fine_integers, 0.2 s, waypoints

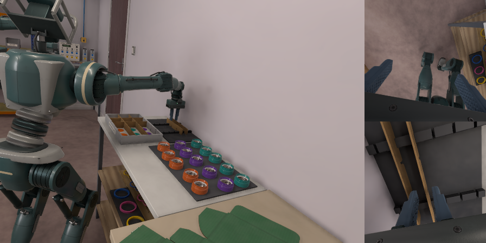R 524 -522 69, 0 -1 -100, -57 82 0, 25. L 359 211 301, 0 0 -100, 0 -100 0, 110. Base. Camera -888 -662 499, 95 6 -30, 10 -98 15
52408,-52245,6941,9345,-29939,60,2493,35921,21093,30138,31404,11,-8,11000,0,0,0

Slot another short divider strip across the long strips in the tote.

51002,-53119,5141,9354,-29932,39,2493,35923,21089,30137,31404,13,-5,11000,2,-20,-5
